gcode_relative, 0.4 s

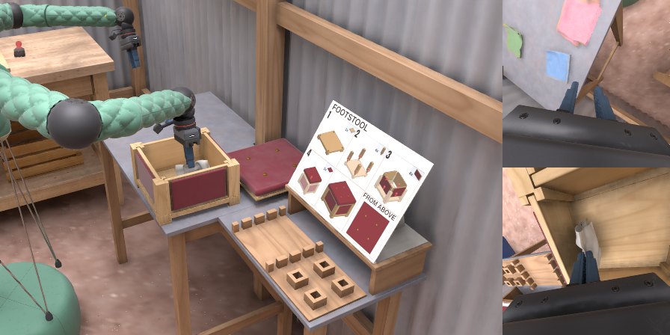R 633 -510 155, -1 -23 -97, 4 97 -23, 3. L 754 341 171, 0 -43 -90, -17 89 -42, 30. Base. Camera 43 -1941 1103, 42 74 -53, 87 -49 1

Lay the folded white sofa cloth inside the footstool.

T1 G91 G1 X0.2 Y28.2 Z-11.3 A-2.1 B0.1 C-0.1 S0.0
